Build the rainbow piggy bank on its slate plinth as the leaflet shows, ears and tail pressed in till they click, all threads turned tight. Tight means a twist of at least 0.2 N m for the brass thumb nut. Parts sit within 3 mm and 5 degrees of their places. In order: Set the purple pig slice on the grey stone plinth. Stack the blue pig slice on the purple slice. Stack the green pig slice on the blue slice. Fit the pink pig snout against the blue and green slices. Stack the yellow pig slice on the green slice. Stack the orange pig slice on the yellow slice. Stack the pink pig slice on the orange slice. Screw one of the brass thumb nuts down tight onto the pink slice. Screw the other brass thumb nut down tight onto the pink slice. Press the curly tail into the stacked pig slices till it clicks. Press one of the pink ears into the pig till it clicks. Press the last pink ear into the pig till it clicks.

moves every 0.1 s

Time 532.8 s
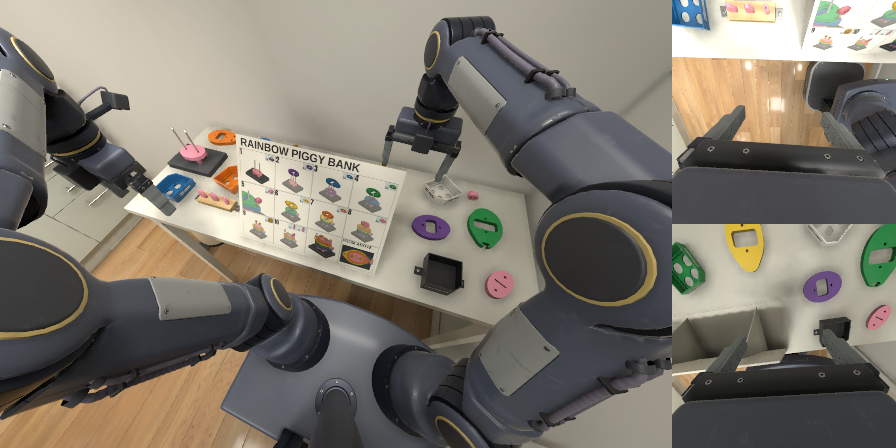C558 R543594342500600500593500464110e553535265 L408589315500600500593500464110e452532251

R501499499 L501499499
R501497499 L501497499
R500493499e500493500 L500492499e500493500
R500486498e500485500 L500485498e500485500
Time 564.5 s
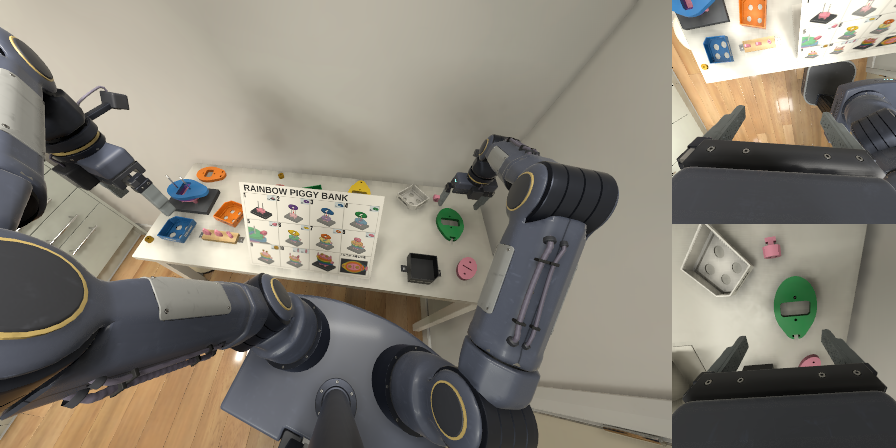C558 R604657365500600500599500486107e579565299 L408589315500600500593500464110e452532250

R515535504
R518542504
R516536504
R509520501
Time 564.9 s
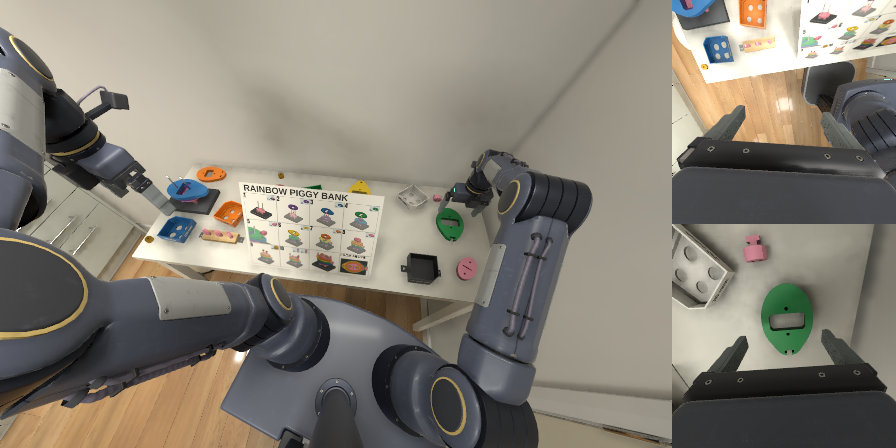C558 R611672367500600499599500486107e583575304 L408589315500600499593500464110e451532250

R503507500
hold
R500499499
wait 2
R500499498
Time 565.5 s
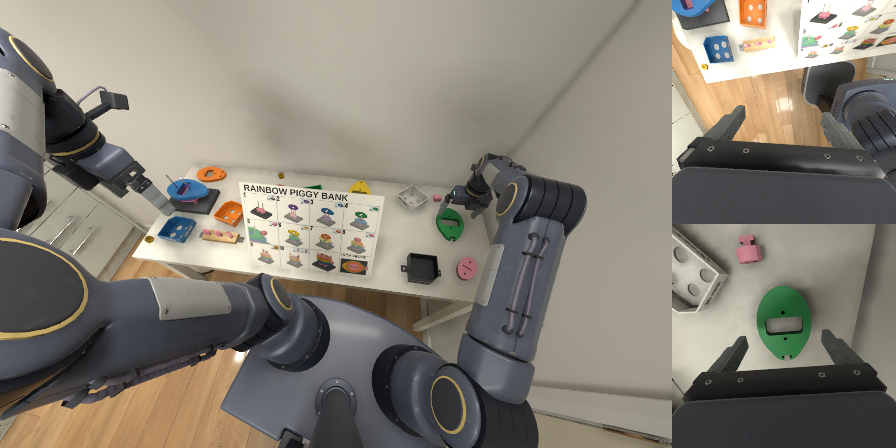C558 R612674367500600500599500486107e584577305 L408589315500600500593500464110e452532250

R501499498
hold
hold
hold
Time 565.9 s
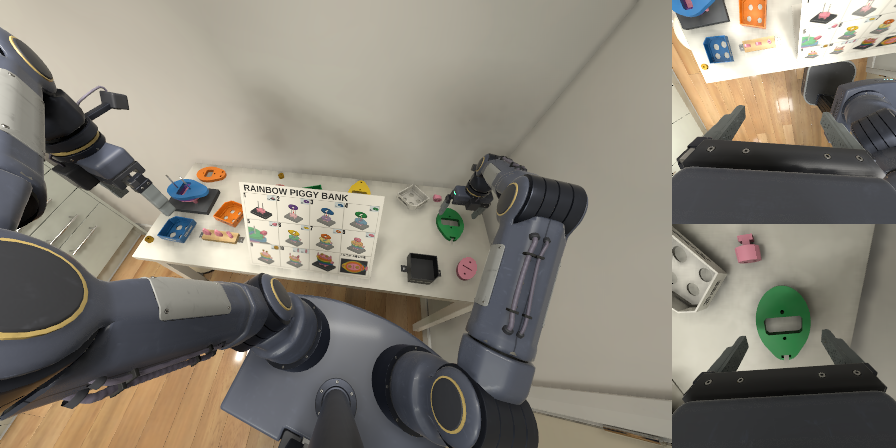C558 R612674367500600500599500486107e584577304 L408589315500600500593500464110e452532250

R500511499
R500522499
R500527499
R500523500
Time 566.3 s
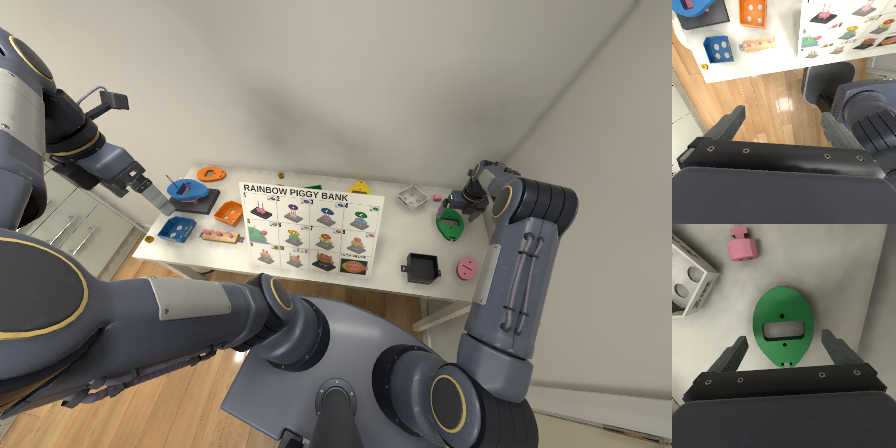C558 R612681367500600499599500486107e585581306 L408589315500600500593500464110e452532250

R500521499
R500518499
R500511499
hold
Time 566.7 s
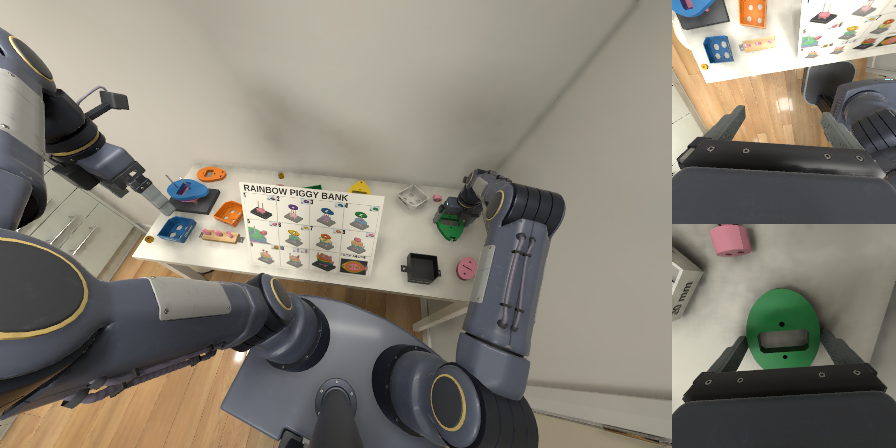C558 R612689367500600499599500486107e585586308 L408589315500600500593500464110e452532250

hold
hold
R500499499500500500460
R500499499500500500460
R500499499500500500460
